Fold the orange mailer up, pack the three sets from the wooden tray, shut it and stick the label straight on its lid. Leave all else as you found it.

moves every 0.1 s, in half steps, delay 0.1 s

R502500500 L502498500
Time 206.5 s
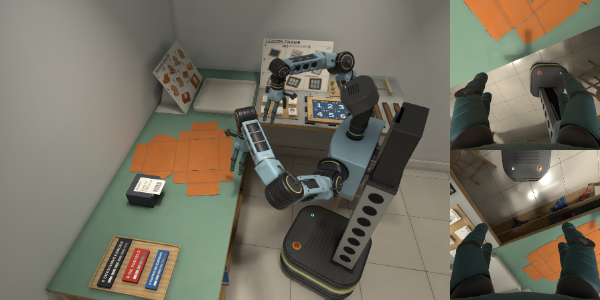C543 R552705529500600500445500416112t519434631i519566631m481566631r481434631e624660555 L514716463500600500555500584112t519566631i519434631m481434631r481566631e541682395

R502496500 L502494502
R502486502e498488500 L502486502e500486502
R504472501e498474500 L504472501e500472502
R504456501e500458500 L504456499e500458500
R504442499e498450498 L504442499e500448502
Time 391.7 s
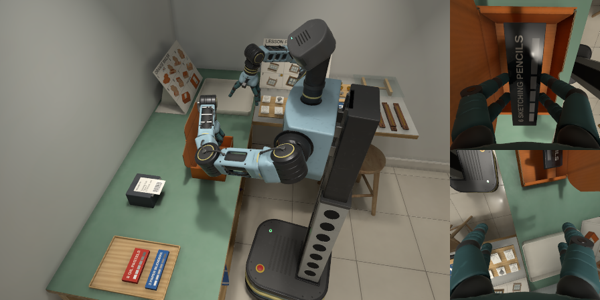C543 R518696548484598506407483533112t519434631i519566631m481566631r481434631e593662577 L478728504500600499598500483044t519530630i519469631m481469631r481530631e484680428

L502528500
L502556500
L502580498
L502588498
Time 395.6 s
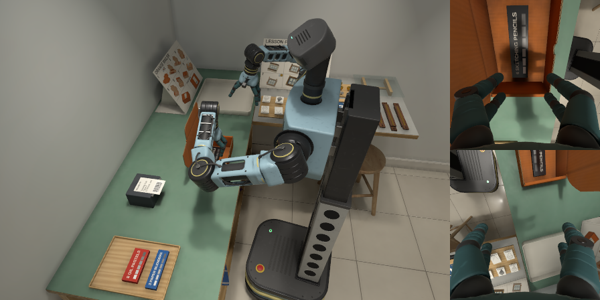C543 R518696548483598506407483533112t519434631i519566631m481566631r481434631e593661577 L480725486499600501598501480066t519541631i519459631m481459631r481541631e479682409

L479502329498504498500
L476502328498506498500
L476502328
L474502326498506498500
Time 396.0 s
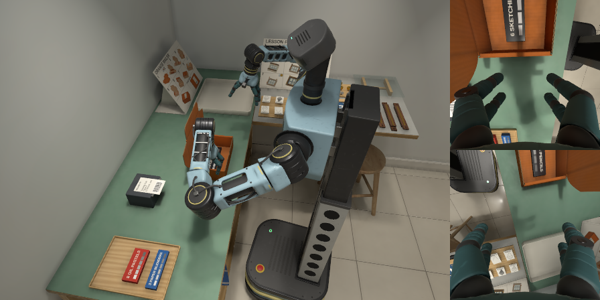C543 R518696548483598506407483533112t519434631i519566631m481566631r481434631e593661577 L476725459499600501598501478066t519541631i519459631m481459631r481541631e480681383

L472502328
L468502329498504498500
L455502337496504499500
L436504345498506500500
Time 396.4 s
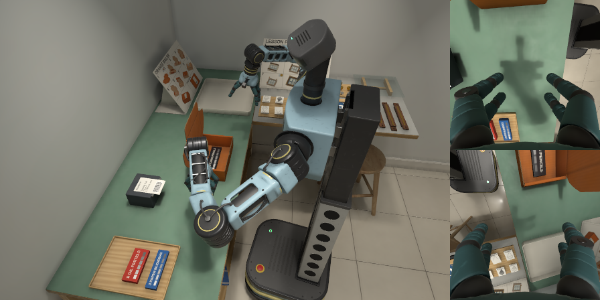C543 R518696548483598506407483533112t519434631i519566631m481566631r481434631e593661577 L471726433500600501597500475066t519541631i519459631m481459631r481541631e490675358

L407508369498506500500
L381512397498506500500
L358516433498506500500e475506524
L343518461e449520553
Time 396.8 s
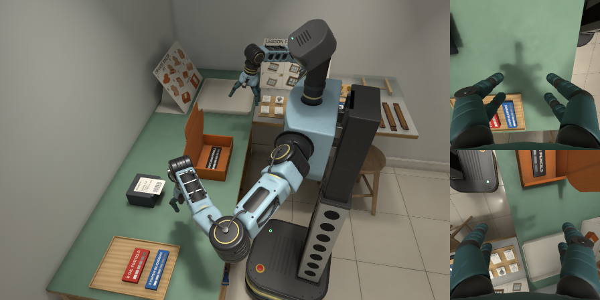C543 R518695548483598506407482533112t519434631i519566631m481566631r481434631e593661577 L458727411501600501596500472066t519541631i519459631m481459631r481541631e499668346

L336518484498506502500
L334520495
L335520501498506502500
L343520501
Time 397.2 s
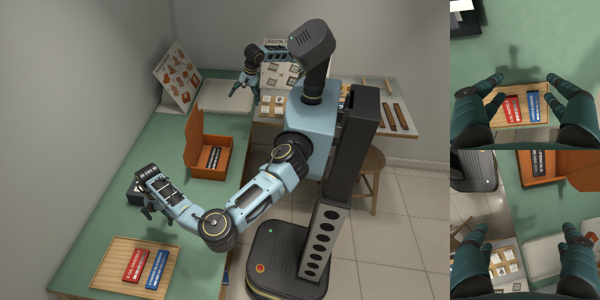C543 R518696548484598506407482533112t519434631i519566631m481566631r481434631e593661577 L432730406501600501595499469066t519541631i519459631m481459631r481541631e490672357

L387514503
L438508503499502504500
hold
hold
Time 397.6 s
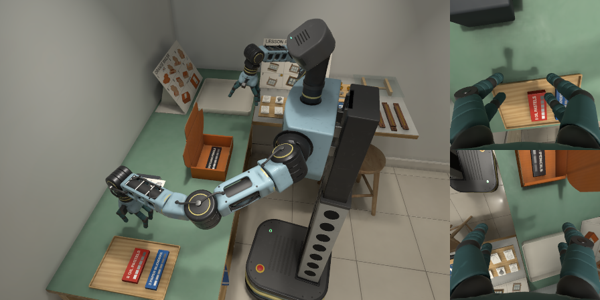C543 R518696548484598506407483533112t519434631i519566631m481566631r481434631e593661577 L412733407502600501595498468066t519541631i519459631m481459631r481541631e481674373

hold
hold
B500500501
B500503508
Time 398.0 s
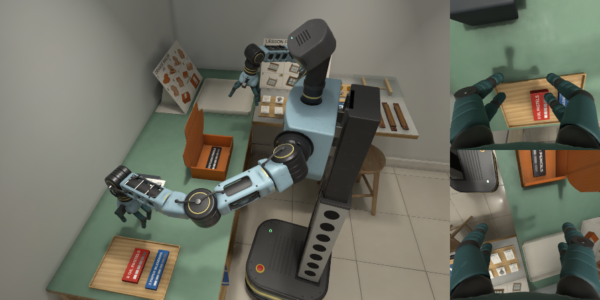C543 R518695548484598506407483533112t519434631i519566631m481566631r481434631e593661577 L411732407500600500595500467066t519541631i519459631m481459631r481541631e480674374

L502498500 B501507516
B501508518
B501505512
B502505513
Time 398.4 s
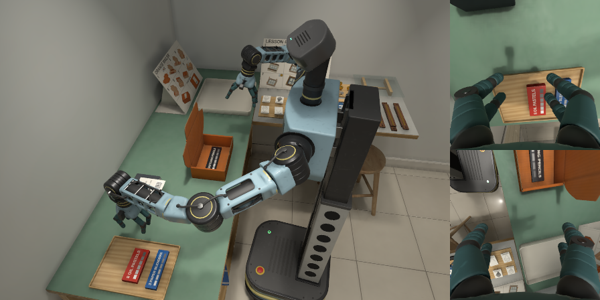C543 R513696544483598505406483530112t519434631i519566631m481566631r481434631e588661576 L412732399500600500596500471066t519541631i519459631m481459631r481541631e482674369

B504508520
B505510523
B504507515
B503505512
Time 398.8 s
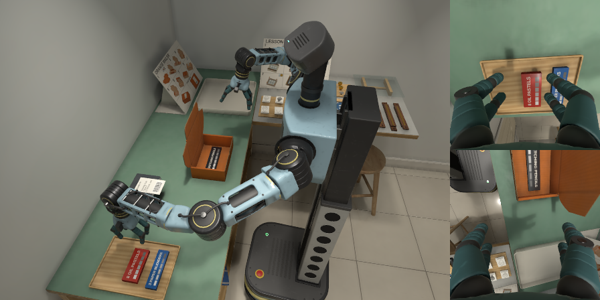C543 R506696538483598504405483525112t519434631i519566631m481566631r481434631e579661574 L412732388500600500597500476066t519541631i519459631m481459631r481541631e484674361

B504508519
B506511527
B506509523
hold
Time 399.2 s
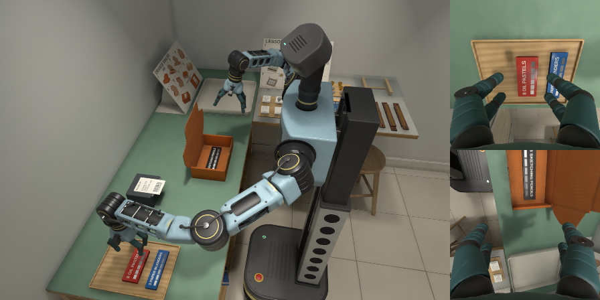C543 R499696532483598503404482520112t519434631i519566631m481566631r481434631e569661571 L413732377500600500598500481066t519541631i519459631m481459631r481541631e486674353

hold
hold
hold
hold
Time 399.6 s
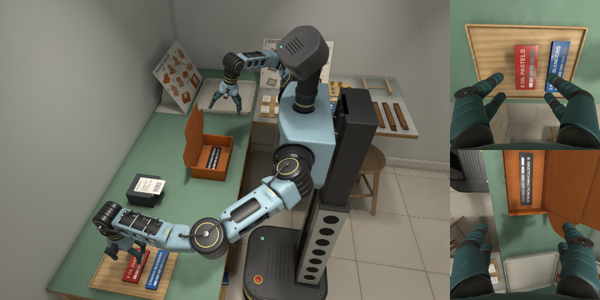C543 R496695529483598503403483518112t519434631i519566631m481566631r481434631e566661570 L413732372500600500599500483066t519541631i519459631m481459631r481541631e487674351

hold
hold
hold
hold
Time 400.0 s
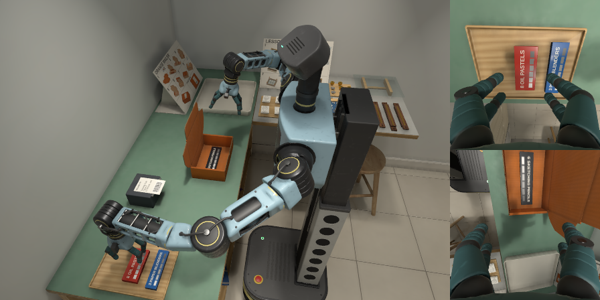C543 R496696529483598503403483518112t519434631i519566631m481566631r481434631e566661570 L413733372500600500599500483066t519541631i519459631m481459631r481541631e487674351

hold
hold
hold
L502522502
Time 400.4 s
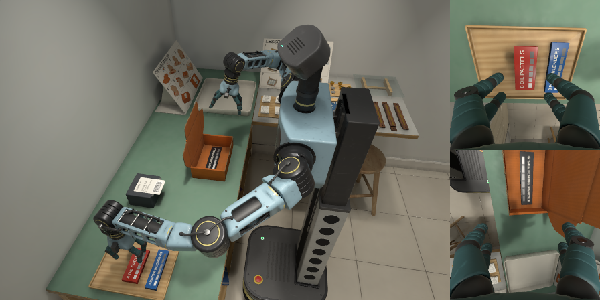C543 R496696529483598503403483518112t519434631i519566631m481566631r481434631e566661570 L413732372500600500599500483066t519541631i519459631m481459631r481541631e487674351

L502546502500502500500
L503564504
L503572504
L502574502
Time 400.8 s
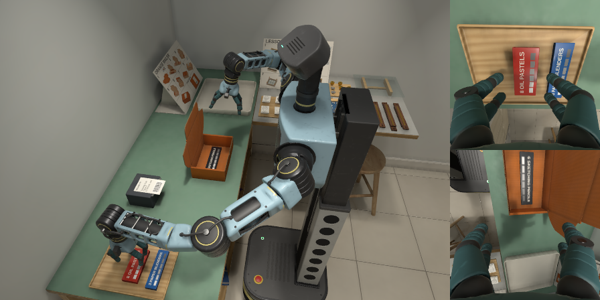C543 R496695529483598503403483518112t519434631i519566631m481566631r481434631e566661570 L413739373501600500598500483066t519541631i519459631m481459631r481541631e487676353

L504572501
L504560499
L502544500
L502528500
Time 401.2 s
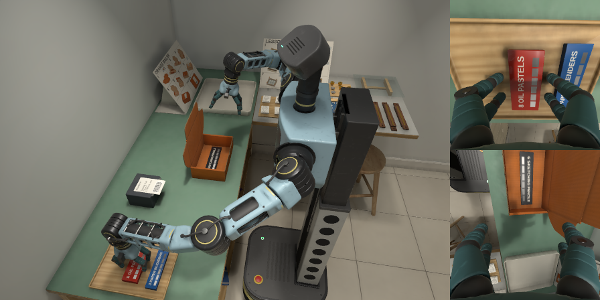C543 R496696529483598503403483518112t519434631i519566631m481566631r481434631e566661570 L413750373501600500598499482066t519541631i519459631m481459631r481541631e487680356

L502516500
L502508500
hold
hold
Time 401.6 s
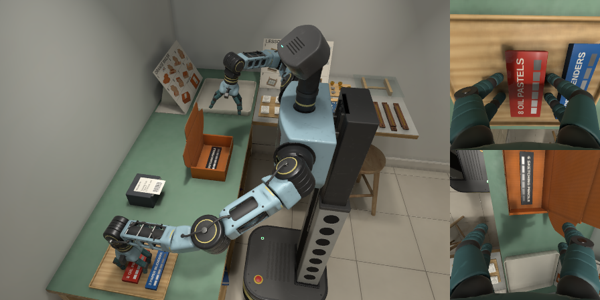C543 R496696529483598503403483518112t519434631i519566631m481566631r481434631e566661570 L413753373500600500598500482066t519541631i519459631m481459631r481541631e486681358

Lt500495500i500505500m500505500r500495500
hold
Lt500495500i500505500m500505500r500495500
Lt500495500i500505500m500505500r500495500
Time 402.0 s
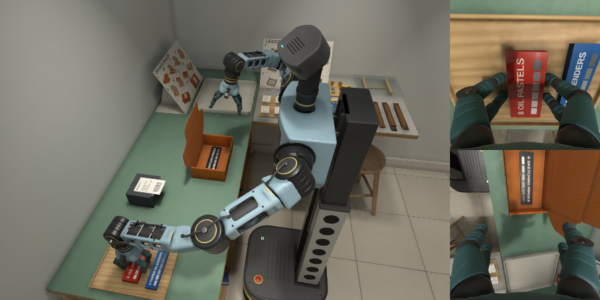C543 R496696529483598503403483518112t519434631i519566631m481566631r481434631e566661570 L413754373500600500598500482058t519537631i519462631m481462631r481538631e486681358

Lt500495500i500505500m500505500r500495500
Lt500495500i500505500m500505500r500495500
Lt500498500i500503500m500503500r500497500
Lt500495499i500509499m500509499r500492499
Lt500491498i500515497m500515497r500486497
Lt500490498i500517497m500516497r500484497
Li500516497
hold
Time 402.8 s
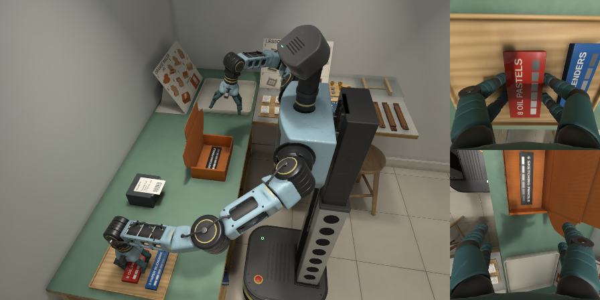C543 R496696529483598503403483518112t519434631i519566631m481566631r481434631e566661570 L413754373500600500598500482051t519533631i519466631m481466631r481534631e486681358

hold
hold
hold
L504498501
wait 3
L502488500
L502476500
L502450500
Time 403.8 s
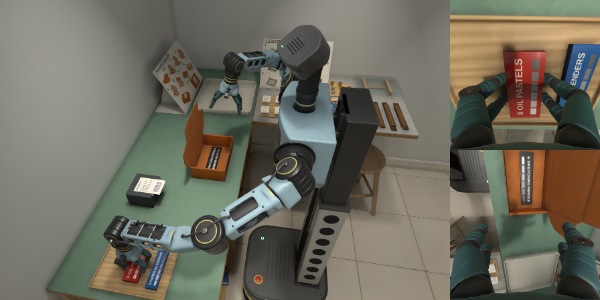C543 R496696529483598503403483518112t519434631i519566631m481566631r481434631e566661570 L413753373500600500598500482051t519533631i519466631m481466631r481534631e487681357

L502428500
L502412500
L502404500
L502402500
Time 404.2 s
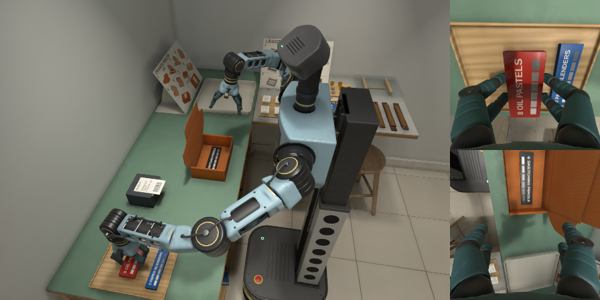C543 R496696529483598503403483518112t519434631i519566631m481566631r481434631e566661570 L413742373500600500598500482051t519533631i519466631m481466631r481534631e487678354

L503406508e494464489
L504426546e487470506
L503452580
L503476578
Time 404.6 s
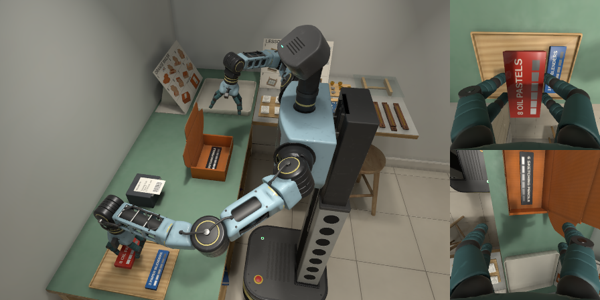C543 R496695529483598503403483518112t519434631i519566631m481566631r481434631e566661570 L413729376500600500598500482051t519533631i519466631m481466631r481534631e487673351

hold
L503496522
hold
hold
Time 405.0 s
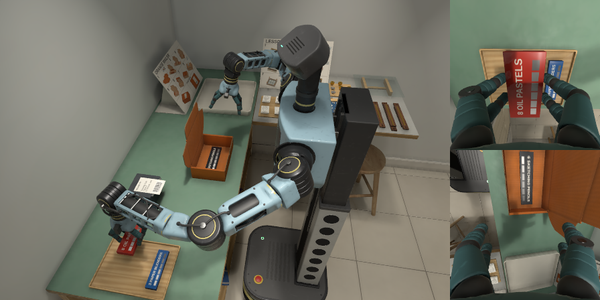C543 R496696529483598503403483518112t519434631i519566631m481566631r481434631e566661570 L413727385500600500598500482051t519533631i519466631m481466631r481534631e484672355

hold
B500499500
B501491500
B501477500
